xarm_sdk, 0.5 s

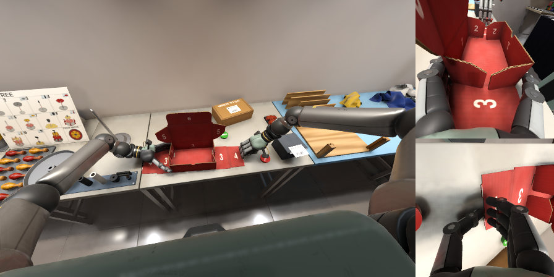R 495 -268 21, 3 50 -86, 5 86 51, 4, tips 0 -10 144, 23 11 147, 0 11 147, -23 11 147. L 524 118 36, -11 -94 -33, -99 10 4, 126, tips 0 81 142, 23 -73 147, 0 -74 147, -23 -75 146. Base. Head -9 52. Camera 129 -12 661, 61 -9 -79, -15 -99 0
right.set_servo_cartesian([495.2, -268.1, 21.2, 149.7, 0.2, 176.8])
right.set_gripper_position(25)
right.move_thumb(0.0, -10.5, 144.4)
right.move_index(23.0, 11.3, 146.7)
right.move_middle(0.0, 11.0, 146.8)
right.move_ring(-23.0, 11.1, 146.5)
left.set_servo_cartesian([524.4, 118.1, 35.5, 173.2, -70.8, -89.4])
left.set_gripper_position(850)
left.move_thumb(0.0, 80.9, 142.1)
left.move_index(23.0, -73.0, 146.9)
left.move_middle(0.0, -73.9, 146.8)
left.move_ring(-23.0, -74.5, 146.5)
base.move(0.0, 0.0, 0.0)
head.move(-8.6, 51.6)

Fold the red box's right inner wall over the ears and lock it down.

right.set_servo_cartesian([494.6, -269.6, 18.9, 149.7, 0.2, 177.2])
right.set_gripper_position(0)
right.move_thumb(0.0, -3.4, 143.2)
right.move_index(23.0, 4.6, 145.8)
right.move_middle(0.0, 4.2, 145.7)
right.move_ring(-23.0, 4.9, 146.6)
left.set_servo_cartesian([524.0, 117.7, 35.3, 172.4, -70.8, -88.8])
left.move_thumb(0.0, 86.4, 138.7)
left.move_index(23.0, -78.2, 143.8)
left.move_middle(0.0, -79.3, 143.2)
left.move_ring(-23.0, -78.6, 143.9)
base.move(0.1, 0.0, 0.0)
head.move(-8.5, 51.7)
